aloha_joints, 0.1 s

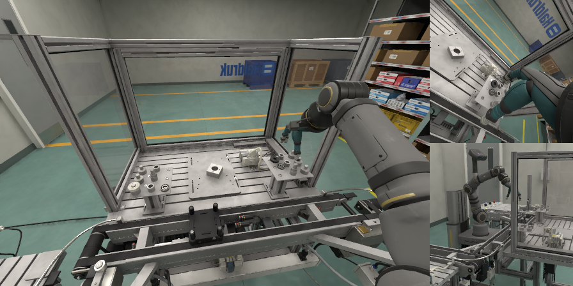R joints -51 -23 -58 82 -18 73 -5, 409 -155 289, -1 0 -100, 99 -12 -1, 81, tips 13 -10 103, 18 89 104, 3 89 105. Torso joints 476. Base. Camera 28 144 571, 84 -13 -53, -16 -99 0
[-0.899, -0.399, -1.020, 1.433, -0.309, 1.269, -0.084, 1.00, 0.013, -0.010, 0.103, 0.018, 0.089, 0.104, 0.003, 0.089, 0.105, 0.476, 0.000, 0.000, 0.000]

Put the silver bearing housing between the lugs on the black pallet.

[-0.970, -0.222, -1.073, 1.465, -0.258, 1.135, 0.089, 1.00, 0.013, -0.010, 0.103, 0.018, 0.089, 0.104, 0.003, 0.089, 0.105, 0.476, 0.000, 0.000, 0.000]
